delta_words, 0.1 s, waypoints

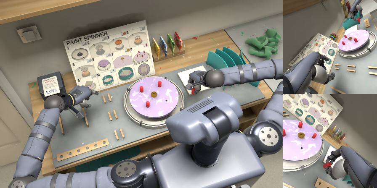R 212 1050 765, 0 100 0, -33 0 94, 10, tips 15 32 124, 24 57 125, 6 58 125, -10 42 56, -22 42 51. L -255 1020 681, 13 97 21, -52 25 -82, 24, tips 15 -34 124, 15 -101 125, 6 -44 75, -10 -40 66, -21 -39 59. Base. Camera 1199, -2 82 58, 100 3 0

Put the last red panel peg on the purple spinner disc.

R left 93 up 3 near 12 tipaway 0 close 10t502513496i499493498m500494498r500499501l501500500 L up 1 near 1 tipaway 0 close 1t500500500i500499500m500501499r500500500l500500500 B500500500
